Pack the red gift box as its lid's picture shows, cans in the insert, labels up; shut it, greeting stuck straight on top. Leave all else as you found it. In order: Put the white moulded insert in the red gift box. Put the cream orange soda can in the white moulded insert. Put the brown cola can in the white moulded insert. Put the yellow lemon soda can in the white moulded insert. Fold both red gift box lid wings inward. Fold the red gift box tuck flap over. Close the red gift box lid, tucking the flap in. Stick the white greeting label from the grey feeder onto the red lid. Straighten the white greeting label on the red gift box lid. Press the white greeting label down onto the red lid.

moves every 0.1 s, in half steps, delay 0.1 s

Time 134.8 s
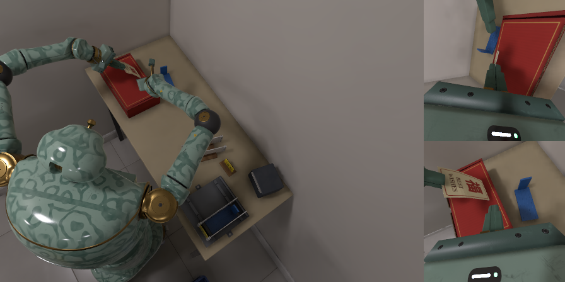C564 R464776450473572564592500539000e528714367 L439764458568569524442571459000e354707393

hold
hold
hold
R498498499 L501502498
L501508498
R497500498502498501500 L502514497
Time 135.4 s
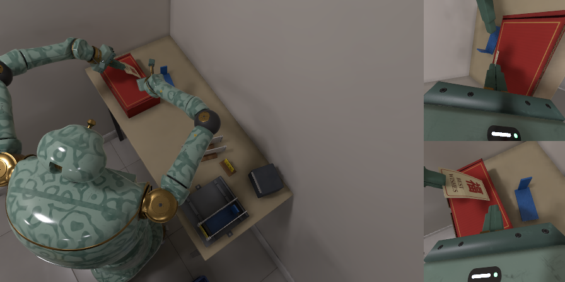C564 R464775450473572564592500539000e528714367 L439765458568569524442571459000e354708393

R496500499 L502520497
R494500501 L498520493
R492498501 L492518491502500497500
R490498503 L483522486505500494500
R489500507 L478524485507500491500
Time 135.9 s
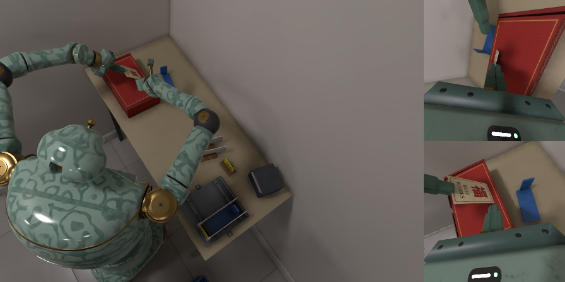C564 R462776451472571564592500540000e526714367 L438771456570567525444573460000e351711393

R483504512 L480526487509500489500
R473508517 L483528486507500488500
R466512524e457508519 L486528489507500488500
R461516530 L486528492509500489500
R461520530500500500500 L491526493509500489500
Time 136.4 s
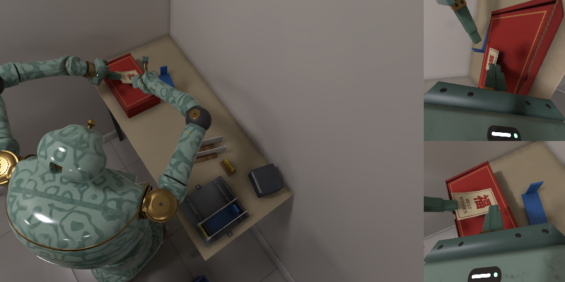C564 R455779457472572564592500540000e517717371 L433779453576557530452581466000e341722391

R465524528 L492522494506500489500
R471528523 L495522493505500491500
R475530518 L497522495505500494500
R480526512 L498518496504500495500
R487520507 L498510499502500497500
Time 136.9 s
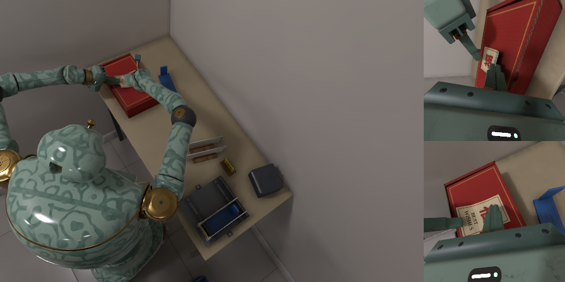C564 R448786462472572564592500540000e507723374 L432784452580551532458586470000e338730389

R495510503 L498504499
R499502502
hold
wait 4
L501500496
hold
